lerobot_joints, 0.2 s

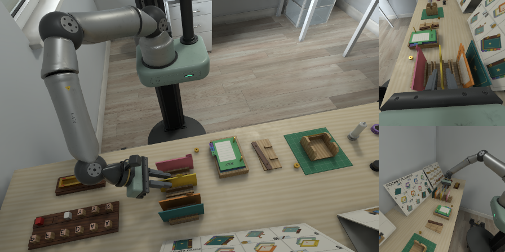R joints -138 -64 -143 82 -164 -60 -119, 607 -28 85, -1 77 -64, 100 2 0, 20. Torso joints 532. Base. Camera 911 45 717, -62 4 -78, 15 99 -8
{"j1.pos": -138.0, "j2.pos": -63.8, "j3.pos": -143.0, "j4.pos": 82.0, "j5.pos": -164.0, "j6.pos": -59.8, "j7.pos": -119.3, "grip.pos": 18, "t1.pos": 531.7, "forward.pos": 0.0, "left.pos": 0.0, "turn_left.pos": 0.0}

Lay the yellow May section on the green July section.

{"j1.pos": -138.0, "j2.pos": -63.9, "j3.pos": -143.0, "j4.pos": 82.2, "j5.pos": -164.0, "j6.pos": -59.5, "j7.pos": -119.4, "grip.pos": 0, "t1.pos": 531.7, "forward.pos": 0.0, "left.pos": -0.1, "turn_left.pos": 0.0}
